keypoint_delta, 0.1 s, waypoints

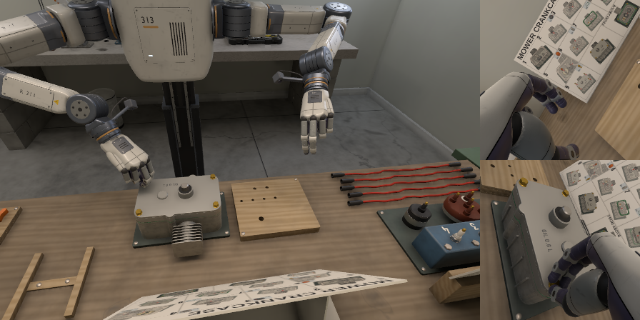R -251 490 501, 4 100 -2, 84 -5 -54, 0, tips 15 40 123, 23 54 124, 5 52 123, -10 40 59, -22 40 54. L 196 386 541, 15 94 -30, 29 25 92, 50, tips 15 -15 124, 24 -79 126, 6 -79 125, -10 -40 66, -21 -39 60. Base. Camera 604, 2 63 77, 100 -3 0

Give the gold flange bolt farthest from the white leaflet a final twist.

R503509500499499503490500494t501509497i500499499m501499500r500501497l500501498 L500501498502501505500499496t500500500i500500500m500499500r500500499l500500500 B500500500
